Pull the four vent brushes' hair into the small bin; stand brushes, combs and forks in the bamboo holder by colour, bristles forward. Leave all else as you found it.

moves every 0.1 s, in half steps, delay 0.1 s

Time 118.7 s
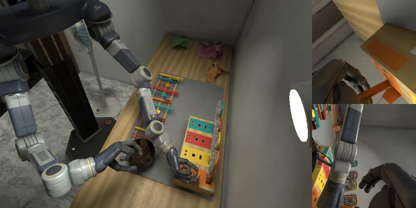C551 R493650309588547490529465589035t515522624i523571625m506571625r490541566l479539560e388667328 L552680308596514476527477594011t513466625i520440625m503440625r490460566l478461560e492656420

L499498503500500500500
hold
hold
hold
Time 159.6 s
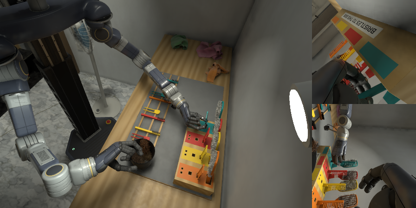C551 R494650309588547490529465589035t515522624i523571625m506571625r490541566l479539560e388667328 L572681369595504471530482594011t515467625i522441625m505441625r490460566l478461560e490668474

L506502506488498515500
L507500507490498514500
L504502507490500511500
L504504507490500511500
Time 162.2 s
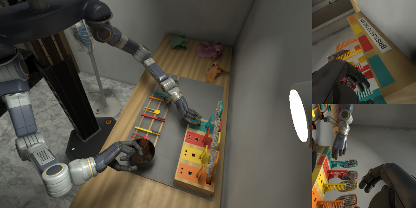C551 R493650309588547490529465589035t515522624i523571625m506571625r490541566l479539560e388667328 L563684379590533470531501595022t515473625i522436625m505435625r490460566l478461560e490660489

L456472557512502549500t500499500e535408558
L456474557512502549500e528408551
L457476556514502548500
L461482554514502548500
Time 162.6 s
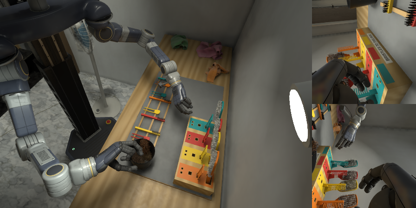C551 R494650309588547490529465589035t515522624i523571625m506571625r490541566l479539560e389667328 L553679392571566474532503595022t515472625i524435625m506435625r490460566l478461560e495642501

L461488551512502549500
L465498549513502551500
L468506547512502549500
L469510544512502549500e509482499
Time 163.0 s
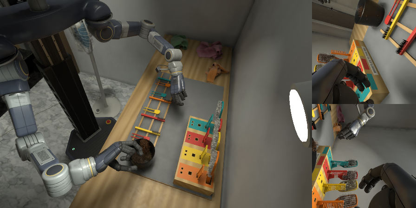C551 R494650309588547490529465589035t515522624i523571625m506571625r490541566l479539560e389667328 L543679403541589481532506595022t515472625i524435625m506435625r490460566l478461560e495636504

L467514545514504548500e511482495
L467514545514504548500e510488494
L469516544513502546500
L469518544513502546500
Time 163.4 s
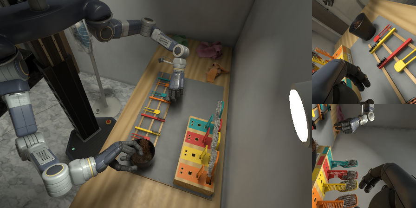C551 R494650309588547490529465589035t515522624i523571625m506571625r490541566l479539560e388667328 L535683414505599489532509594022t515472625i524435625m506435625r490460566l478461560e497633504

L469522541513502546500
L477542531510502534500e508514483
L484556520506502520500e505518485
L491538508504500510500e502516489
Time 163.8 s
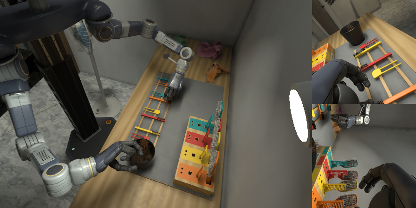C551 R494650309587547490529465589035t515522624i523571625m506571625r490541566l479539560e388667328 L528691422476597497530510595022t515472625i524435625m506435625r490460566l478461560e498637501

L497512502e501506494
hold
hold
L496516500t500499500i500499500m500501500
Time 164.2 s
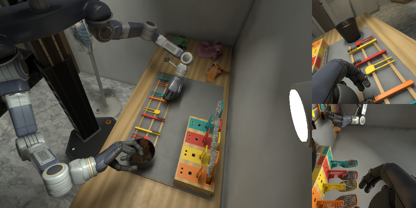C551 R494650309588547490529465589035t515522624i523571625m506571625r490541566l479539560e388667328 L528694423474596498530510595022t515472625i524435625m506435625r490460566l478461560e498637500

L496532500499500498500t500495499i500501500m500503499r500500499l501500499
L496534500t500499500m500501500r500501500l501500500
L496530500t500496499i500502500m500502499r500500499
L497526499t500501500i500501500m500499500r500500501
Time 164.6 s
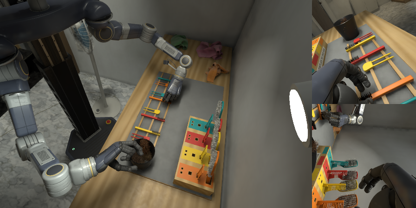C551 R494650309587547490529465589035t515522624i523571625m506571625r490541566l479539560e388667328 L527701423474597498530510595018t515469624i524436625m506436625r490460566l479461559e497641499

L497520499
L497512499
Le505496497
hold
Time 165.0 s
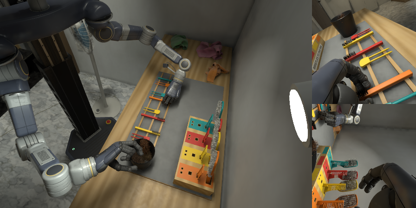C551 R494650309587547490529465589035t515522624i523571625m506571625r490541566l479539560e388667328 L527705423474597498530510595019t515470624i524436625m506436625r490460567l479461560e497643498

hold
Lt501494500i497507500m498507500
Lt501493500
Li498505500m498506500
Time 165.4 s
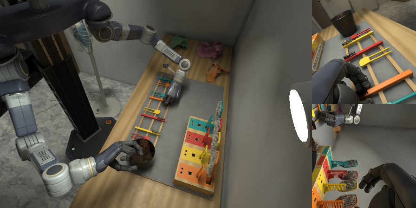C551 R494650309588547490529465589035t515522624i523571625m506571625r490541566l479539560e388667328 L527705423474597498530510595013t515467624i522440625m505439625r490460567l479461560e497642499

Lt500496500i500503500
Lt500493500i500504500m499503500
Lt500491499i500505499m500504500
Lt500488498i500506498m500505499
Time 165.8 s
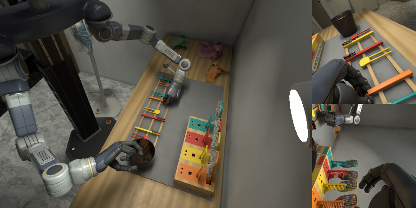C551 R494650309588547490529465589035t515522624i523571625m506571625r490541566l479539560e389667328 L527705423474597498530510595008t515464626i521442626m503442626r490460567l479461560e497642499

Lt500487496i500506497m501506498
Lt500485495i500505498m501506497
Lt499487495i500506497m501507495
hold
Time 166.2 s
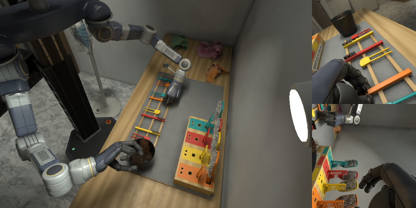C551 R494650309587547490529465589035t515522624i523571625m506571625r490541566l479539560e389667328 L527705423474597498530510595006t515463625i522441626m504442626r490460567l479461560e497642499

hold
L496474500498502489500
L495448496496504479500
L497432473494504468500e495470525
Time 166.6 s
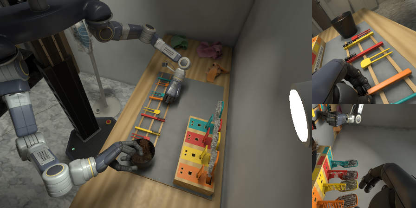C551 R494650309587547490529465589035t515522624i523571625m506571625r490541566l479539560e389667328 L527699422482598497532509594006t515464625i522442625m504443625r490460567l479461560e495640502

L502428447491504460500e506466513
L504432421490504454500e517470496
L504438402490504452500e528474480
L505440397489506450500e536472467
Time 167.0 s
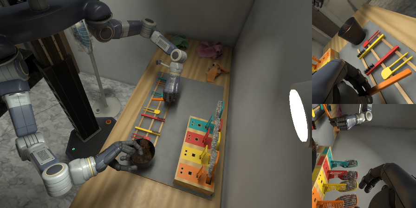C551 R494650309587547490529465589035t515522624i523571625m506571625r490541566l479539560e389667328 L530685406516598490537503593006t515464625i522442625m504443625r490460567l479461560e499633502

L508440398488506451500e541464457
L508440398488504451500e543462449
L506442399488504448500
L507446396488506448500
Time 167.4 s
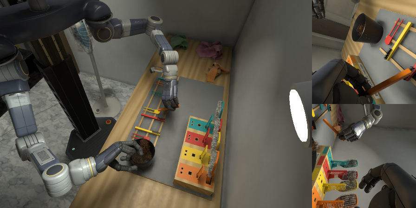C551 R494650309587547490529465589035t515522624i523571625m506571625r490541566l479539560e389667328 L533671382551584481541495591006t515464625i522442625m504443625r490460567l479461560e508625491

L508454390488506451500
L509468385489504453500
L510480382489504453500
L511490379488504455500
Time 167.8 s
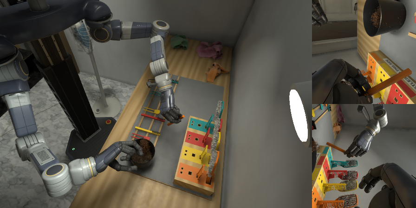C551 R494650309587547490529465589035t515522624i523571625m506571625r490541566l479539560e388667328 L536662356576559472542488590006t515464625i522442625m504443625r490460567l479461560e515626470

L511500379488504458500
L512504381490504459500
L512506381490504459500
L516508383490502459500
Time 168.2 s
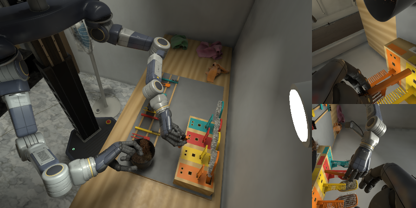C551 R494650309587547490529465589035t515522624i523571625m506571625r490541566l479539560e388667328 L540661328589530465541483590006t515464625i522442625m504443625r490460567l479461560e513637446

L518514394490502462500
L518530432494502473500
L519542474498502485500
L518530498497500492500
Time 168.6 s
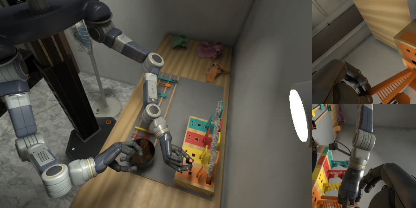C551 R493650308588547490529465589035t515522624i523571625m506571625r490541566l479539560e388667328 L543665311592510463538479590006t515464625i522442625m504443625r490460567l479461560e505646431

hold
L500502504
hold
hold
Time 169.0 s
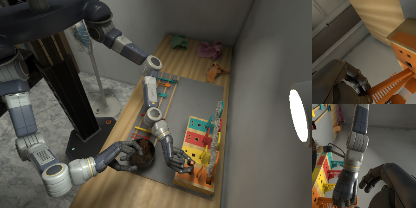C551 R493650309588547490529465589035t515522624i523571625m506571625r490541566l479539560e388667328 L544667311592508463538479590006t515464625i522442625m504443625r490460567l479461560e504648431

hold
L500500504
L502500506
L500498504
hold
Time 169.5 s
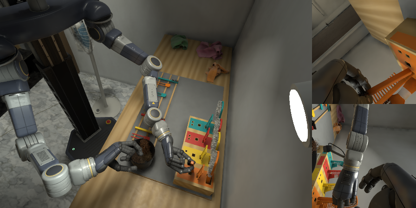C551 R494650309588547490529465589035t515522624i523571625m506571625r490541566l479539560e388667328 L545667312593508463538479590006t515464625i522442625m504443625r490460567l479461560e504648431

hold
L497498499
L493500497502498499500e501490490
L491500496
L488500496501498502500
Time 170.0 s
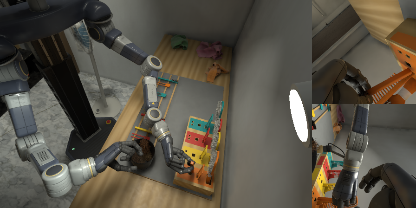C551 R494650309588547490529465589035t515522624i523571625m506571625r490541566l479539560e388667328 L544667311593508464537478590006t515464625i522442625m504443625r490460567l479461560e504647430

L489502498
L492504498
L492506498
L490506499
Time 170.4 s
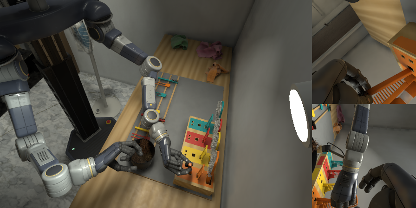C551 R493650309588547490529465589035t515522624i523571625m506571625r490541566l479539560e388667328 L542668310593509465537478590006t515464625i522442625m504443625r490460567l479461560e503648429

L496502500498500504500
L505498504495500508500
L509498506495498510500
L510498508493498512500
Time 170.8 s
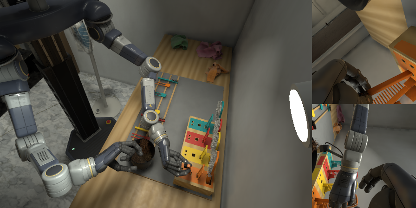C551 R493650309588547490529465589035t515522624i523571625m506571625r490541566l479539560e388667328 L542669310593512465537481591006t515464625i522442625m504443625r490460567l479461560e503648429

L510500508495500510500
L507500507495500508500
L509500506495500508500
L509502506495500510500
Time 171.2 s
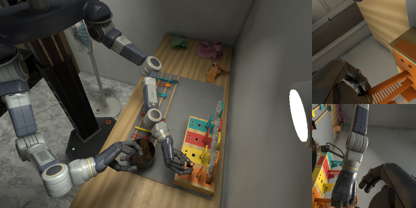C551 R494650309588547490529465589035t515522624i523571625m506571625r490541566l479539560e388667328 L544669311592518465538488592006t515464625i522442625m504443625r490460567l479461560e503649431

L507502507494500509500
L507502507495500508500
L507502507495500508500
L509504506495498508500
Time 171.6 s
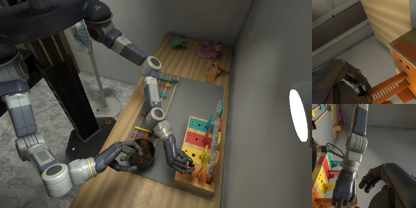C551 R494650309588547490529465589035t515522624i523571625m506571625r490541566l479539560e388667328 L546670312590522464538494592006t515464625i522442625m504443625r490460567l479461560e503649432

L506506506
L500508504499500503500
L499510503
L499510503
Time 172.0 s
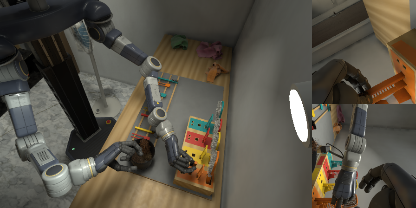C551 R494650309588547490529465589035t515522624i523571625m506571625r490541566l479539560e388667328 L547673313590525464538497592006t515464625i522442625m504443625r490460567l479461560e503651432

L498508501
L498508501
L498510501
L497510502
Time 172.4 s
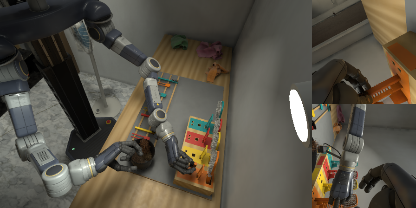C551 R494650309588547490529465589035t515522624i523571625m506571625r490541566l479539560e388667328 L547675313590525464538497593006t515464625i522442625m504443625r490460567l479461560e501652432

L497508502
L499508503
L499510503
L499510503
